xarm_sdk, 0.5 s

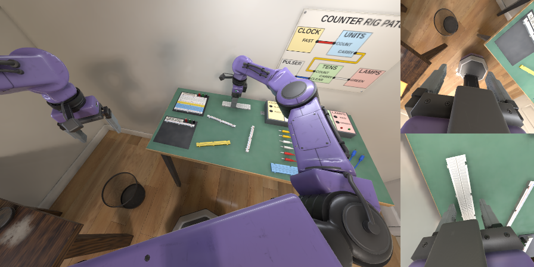R 662 -372 859, -1 0 -100, -89 46 1, 57. L 460 220 1046, 0 0 -100, 10 -100 0, 94. Camera 120 -19 1419, 55 -15 -82, -27 -96 0
right.set_servo_cartesian([661.8, -371.6, 859.4, 179.7, -0.1, -117.1])
right.set_gripper_position(515)
left.set_servo_cartesian([460.3, 219.8, 1045.9, -180.0, 0.0, 5.5])
left.set_gripper_position(850)

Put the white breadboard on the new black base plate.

right.set_servo_cartesian([664.6, -372.2, 853.8, 180.0, -0.1, -117.5])
left.set_servo_cartesian([460.0, 219.9, 1046.1, -180.0, 0.0, 5.5])
